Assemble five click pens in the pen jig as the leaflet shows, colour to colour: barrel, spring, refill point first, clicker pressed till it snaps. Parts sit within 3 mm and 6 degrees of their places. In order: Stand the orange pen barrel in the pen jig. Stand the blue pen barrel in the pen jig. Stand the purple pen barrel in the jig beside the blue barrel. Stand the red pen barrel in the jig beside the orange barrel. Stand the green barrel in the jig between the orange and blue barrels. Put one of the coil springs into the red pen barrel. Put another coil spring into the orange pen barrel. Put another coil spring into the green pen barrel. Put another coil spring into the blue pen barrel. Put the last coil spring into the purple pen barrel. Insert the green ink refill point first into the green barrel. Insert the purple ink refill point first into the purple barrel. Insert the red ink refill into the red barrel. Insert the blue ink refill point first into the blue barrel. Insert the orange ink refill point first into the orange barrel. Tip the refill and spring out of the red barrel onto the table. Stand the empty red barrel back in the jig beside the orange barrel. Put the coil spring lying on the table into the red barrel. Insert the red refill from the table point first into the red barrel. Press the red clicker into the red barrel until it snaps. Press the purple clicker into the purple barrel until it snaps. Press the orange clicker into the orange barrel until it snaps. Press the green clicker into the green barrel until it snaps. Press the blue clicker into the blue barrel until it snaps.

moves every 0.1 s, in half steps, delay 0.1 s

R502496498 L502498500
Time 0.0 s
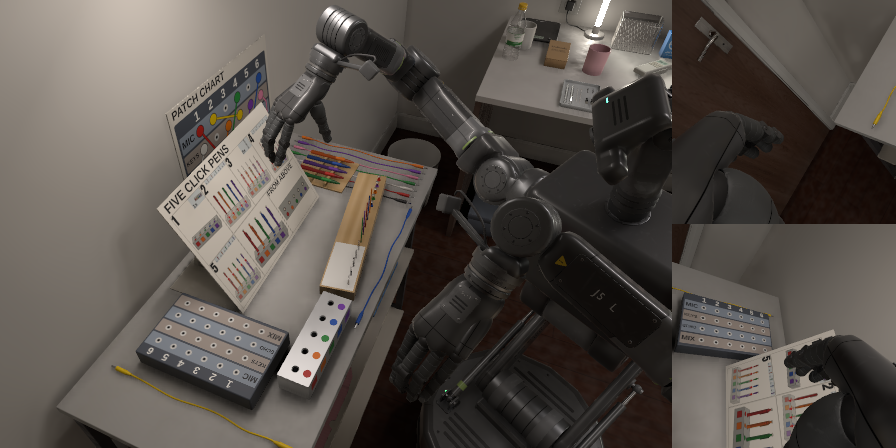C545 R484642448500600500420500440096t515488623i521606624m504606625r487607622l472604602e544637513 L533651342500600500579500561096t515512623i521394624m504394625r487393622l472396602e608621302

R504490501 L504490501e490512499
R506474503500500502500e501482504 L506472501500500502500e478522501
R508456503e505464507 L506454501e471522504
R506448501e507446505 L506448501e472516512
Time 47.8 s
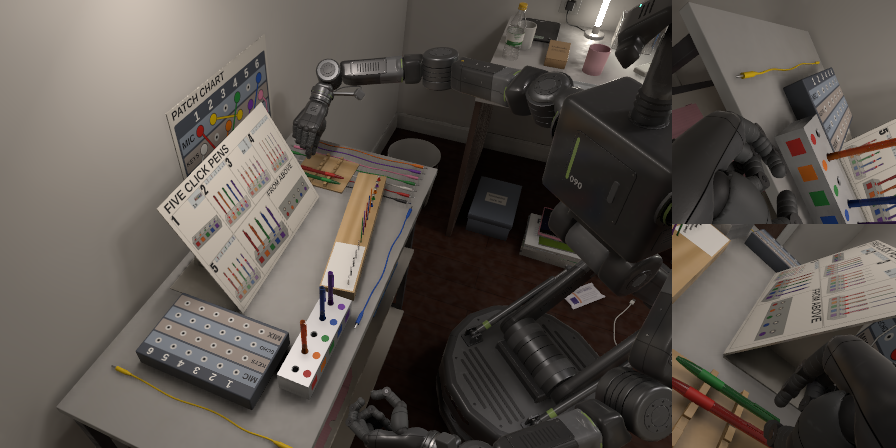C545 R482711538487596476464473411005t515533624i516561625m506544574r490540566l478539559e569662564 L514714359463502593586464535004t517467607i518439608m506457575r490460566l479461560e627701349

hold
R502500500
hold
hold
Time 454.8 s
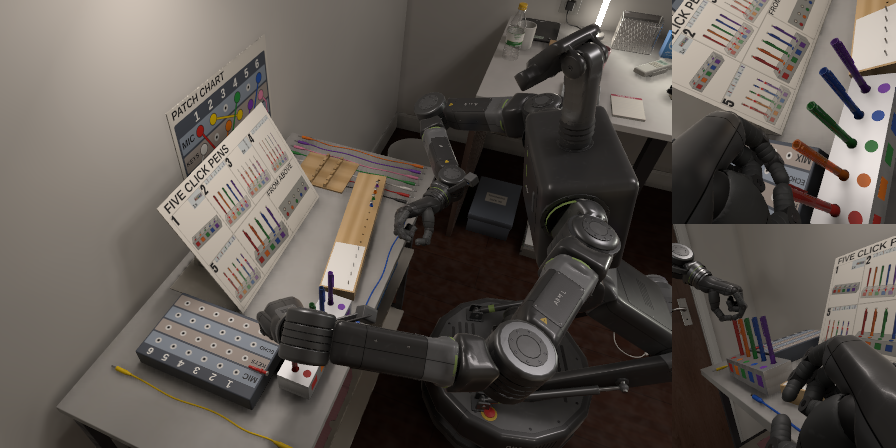C545 R544711448485545412412454492004t517533606i518561608m506543574r490540566l479539560e572700571 L481694374493600504538507408000t518462603i520448605m506456564r490458558l478459552e565663346

L502490498498500498500
L502474500495500493500
L502462502493500489500t500498500i500502500e477470523
L503466505493500491500i500502499
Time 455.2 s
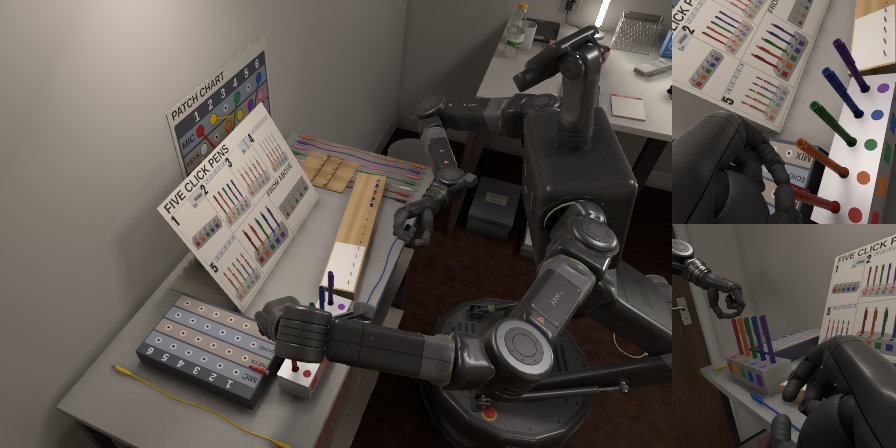C545 R544711448485545412412454492004t517533606i518561608m506543574r490540566l479539560e572700571 L481691373497600502538504407000t518462605i520449606m506456564r490458558l478459552e564662347

Li500503499
Lt500498499
hold
Lt500497499
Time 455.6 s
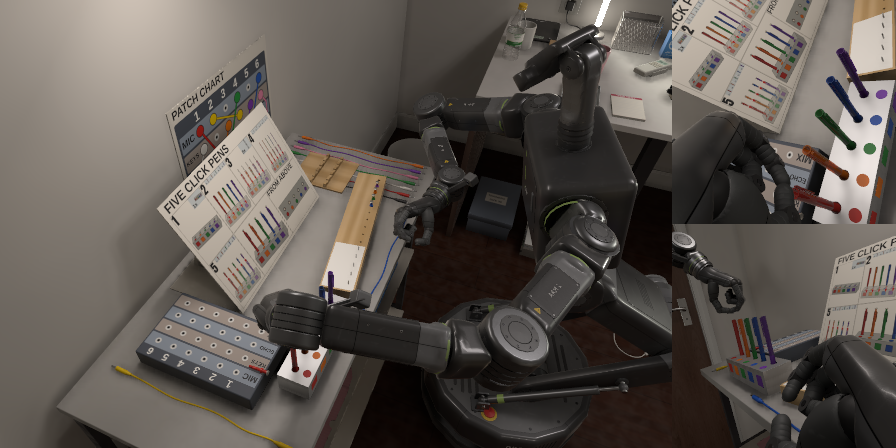C545 R544711448485545412412454492004t517533606i518561608m506543574r490540566l479539560e572700571 L481689373499600500538500407000t518461605i519450607m506456564r490458558l478459552e562659349

hold
Lt500499500i500501500m500500501l501500501
Lm500500502r500500501
Lm500500503r500500502l501501502
L502488502i500500499
L502472502t500503501i499495500m500501503r500502503
L500462502500496500500t500507501i499489500m500501505r500501504l500500502
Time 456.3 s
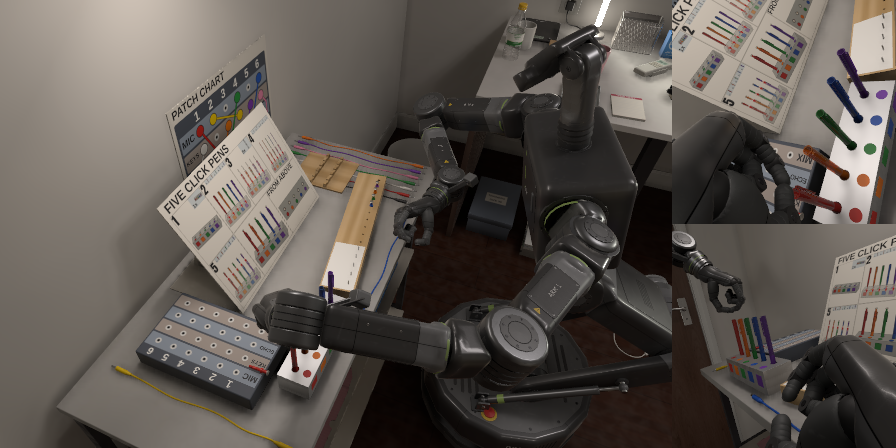C545 R544711448485545412412454492004t517533606i518561608m506543574r490540566l479539560e572700571 L481688373500600500538500407000t518462605i519449607m506456567r490458560l479460554e562659350

L495468503498488500500t500508502i499489501m500499504r500499504
L489484507496480499500t500505501m500499504r500499503l500500502
L483494508496472501500t500502500i499497500m500500502r500500502l500500502
L479500507494466501500m500501502
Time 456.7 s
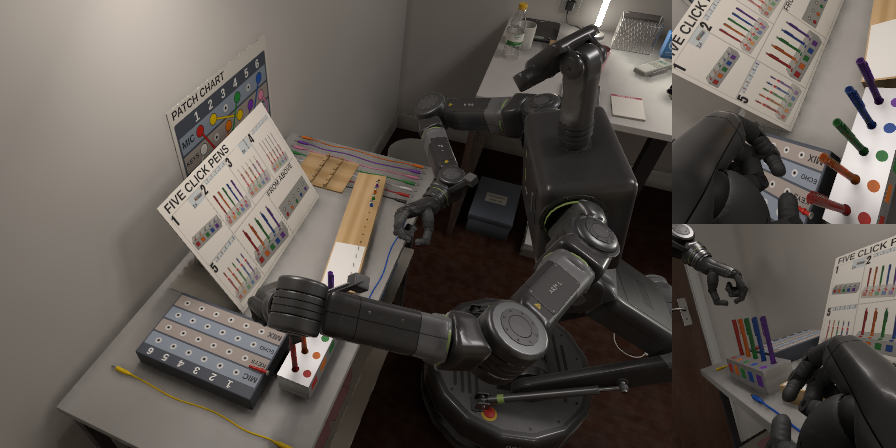C545 R544711448485545412412454492004t517533606i518561608m506543574r490540566l479539560e572700571 L479683374500600499547499411007t517469607i518437608m506456573r490458564l478460557e561656351

L479502507494462501500r500501501l500500502
L477504509494460501500r500501501
L477504509494460501500
L477504509494460501500l501501501e502488502
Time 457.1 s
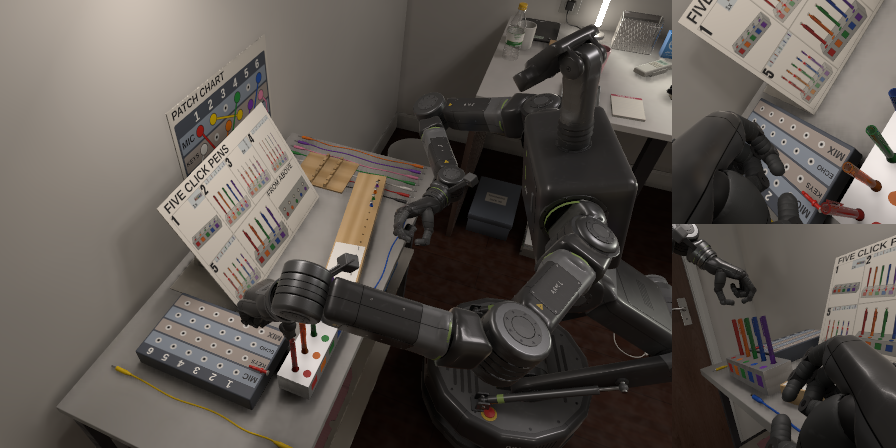C545 R544711448485545412412454492004t517533606i518561608m506543574r490540566l479539560e572700571 L474684375501600495568496427007t517469607i518437608m506457574r490460566l478460559e562656350

L476502511494460501500
L476502511494460501500
L476504511494462501500
L475502509494460501500
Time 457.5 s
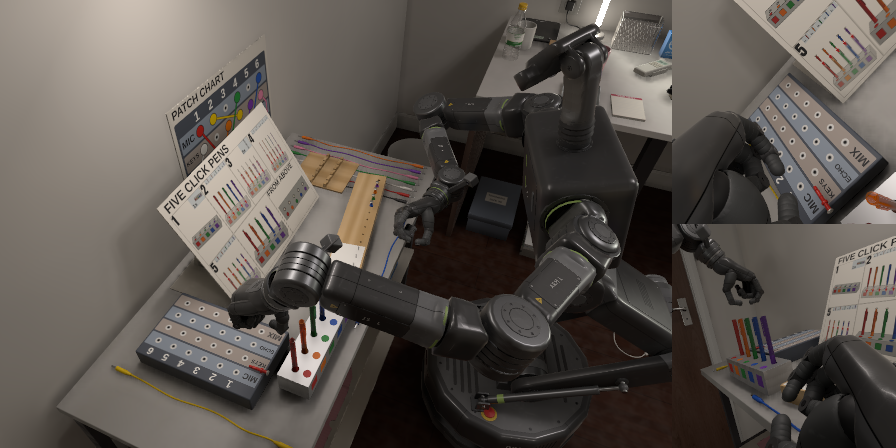C545 R544711448485545412412454492004t517533606i518561608m506543574r490540566l479539560e572699571 L469685376503600491585493448008t517469607i518437608m506457574r490460566l479461560e561654351

L475502509494460501500
L475502509494460501500
L477504509494460501500
L479504507494460501500e478482527
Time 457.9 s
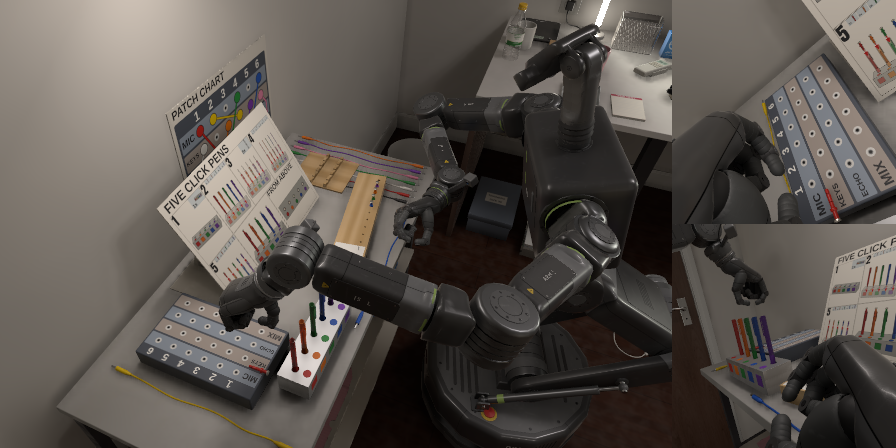C545 R544711448485545412412454492004t517533606i518561608m506543574r490540566l479539560e572699571 L464686378505599488596492474008t517469607i518437608m506457574r490460566l479461560e558652354

L481506505494460499500
L485506504494462501500
L492510503494460501500
L498512498494460501500
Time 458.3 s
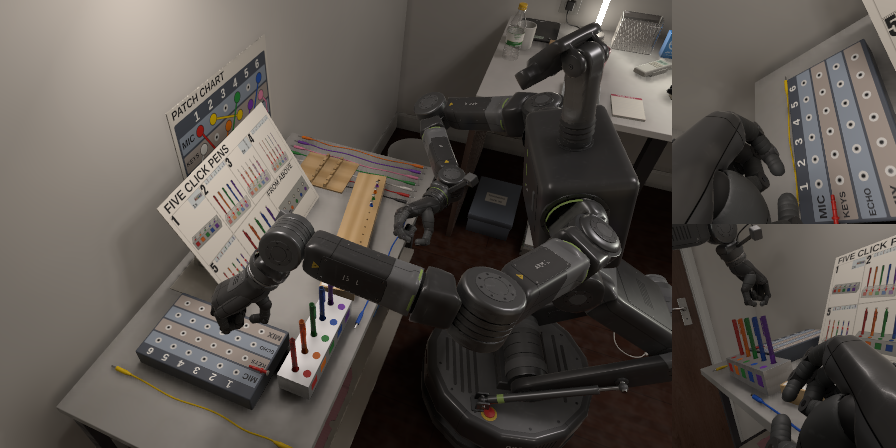C545 R544711448485545412412454492004t517533606i518561608m506543574r490540566l479539560e572699571 L460688378508599487600491498008t517469607i518437608m506457574r490460566l479461560e555649360

L507514495494460499500
L513516492494460499500
L515518492492460499500e492494513
L515518492492460501500e490494513
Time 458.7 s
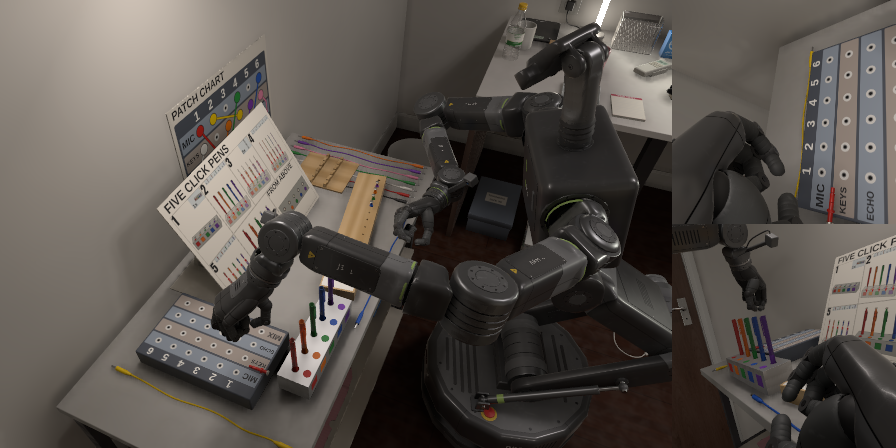C545 R544711448485545412412454492004t517533606i518561608m506543574r490540566l479539560e572699571 L461692377513598485595492529008t517469607i518437608m506457574r490460566l479461560e553649362

L515518492494462501500e488496514
L515518492494462499500
L515518490494460499500
L515520490494460499500
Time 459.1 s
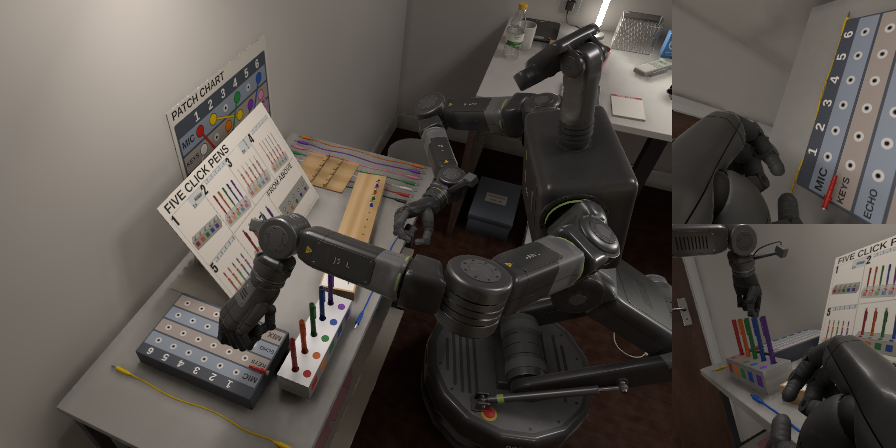C545 R544711448485545412412454492004t517533606i518561608m506543574r490540566l479539560e572699571 L464696375517597485584494553008t517469607i518437608m506457574r490460566l479461560e551648365

L515518490494460499500
L513516492494460499500
L515518490494460499500
L513526492494466501500
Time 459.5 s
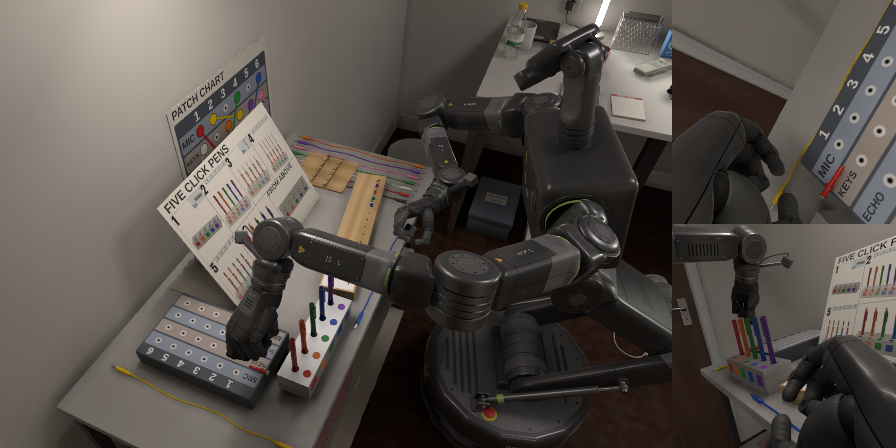C545 R544711448485545412412454492004t517533606i518561608m506543574r490540566l479539560e572699571 L467700373521597487566496575008t517469607i518437608m506457574r490460566l479461560e548649369

L511538493494472501500e483514520
L508544497496482499500
L506538501
L504522501500498500500
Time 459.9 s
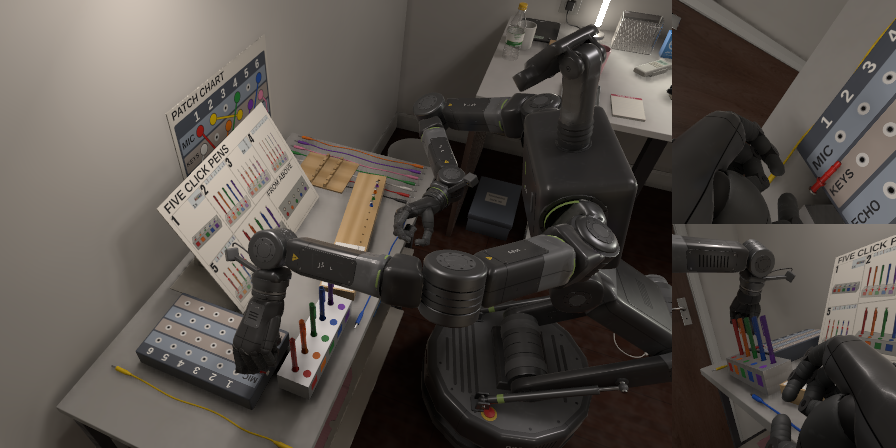C545 R544711448485545412412454492004t517533606i518561608m506543574r490540566l479539560e572700571 L468708371523596488552498585008t517469607i518437608m506457574r490460566l479461560e546652372

L502510500
L502500500
hold
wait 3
L503496505
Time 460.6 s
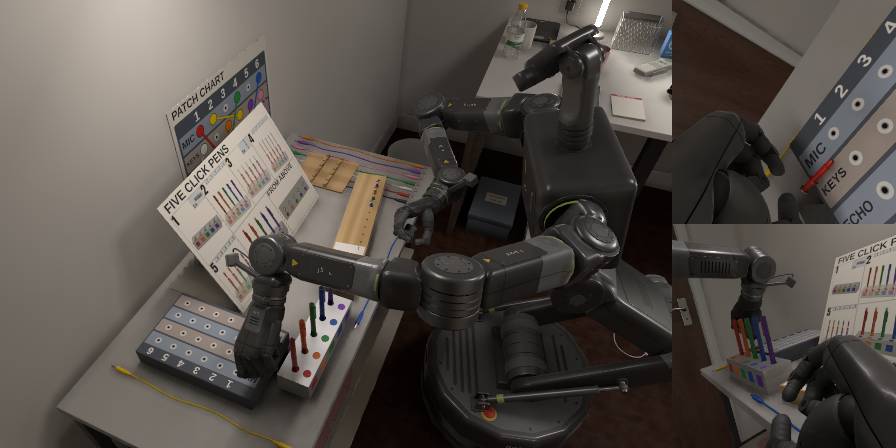C545 R544711448485545412412454492004t517533606i518561608m506543574r490540566l479539560e572700571 L468710371523597488552498585008t517469607i518437608m506457574r490460566l479461560e545653372

hold
hold
hold
L501512496500502500500
L501530492
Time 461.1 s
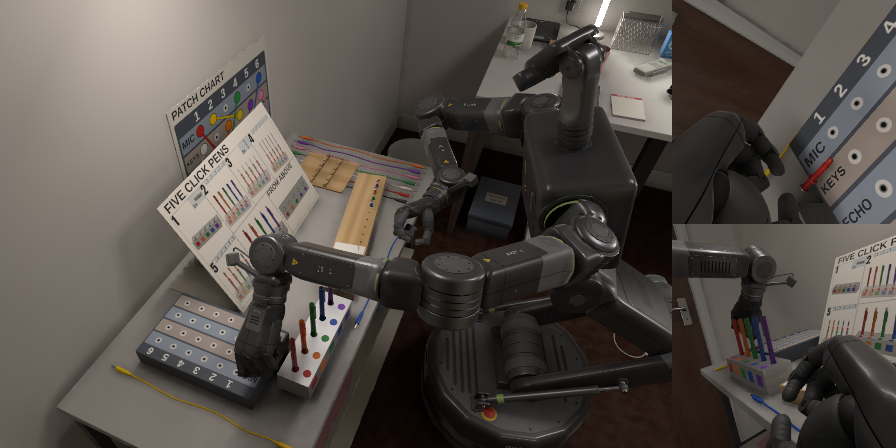C545 R544711448485545412412454492004t517533606i518561608m506543574r490540566l479539560e572700571 L469710372523597488552498585008t517469607i518437608m506457574r490460566l479461560e545653372

L501536492500502500500
L501530496500502500500
L502516500
hold
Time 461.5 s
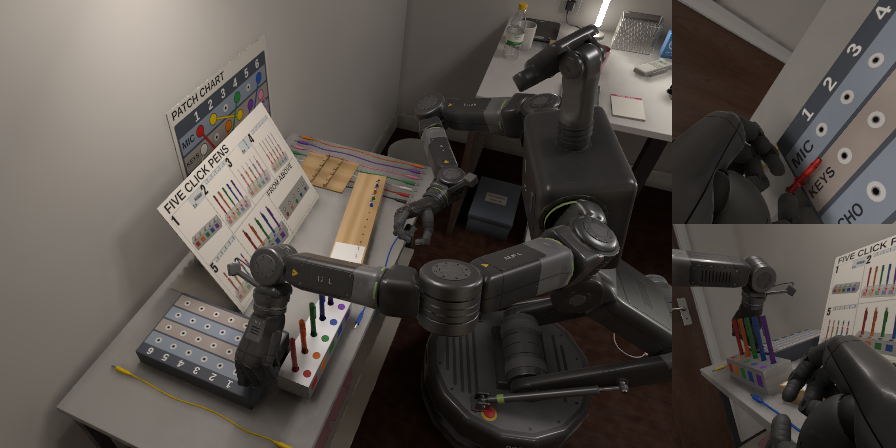C545 R544711448485545412412454492004t517533606i518561608m506543574r490540566l479539560e572700571 L468717370523596488553498584008t517469607i518437608m506457574r490460566l479461560e545656371

hold
hold
L500502502
L500506502
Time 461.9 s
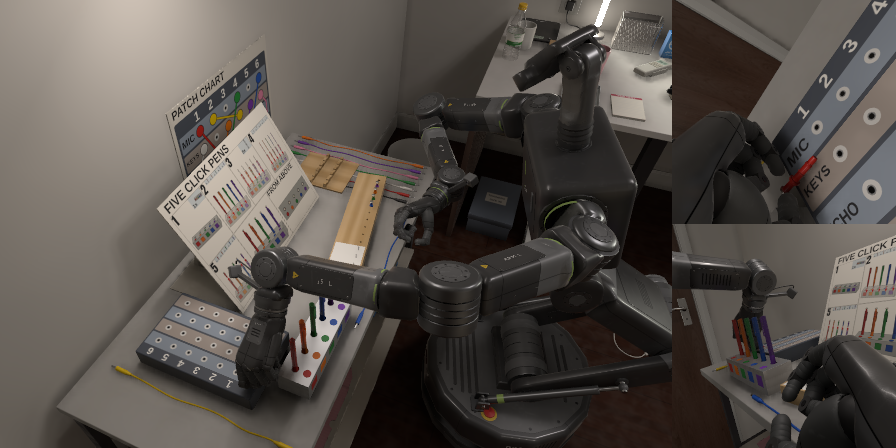C545 R544711448485545412412454492004t517533606i518561608m506543574r490540566l479539560e572700571 L468718370523596487554498584008t517469607i518437608m506457574r490460566l479461560e545657370

L502506502
L502502500
hold
hold
L502502502i500499501
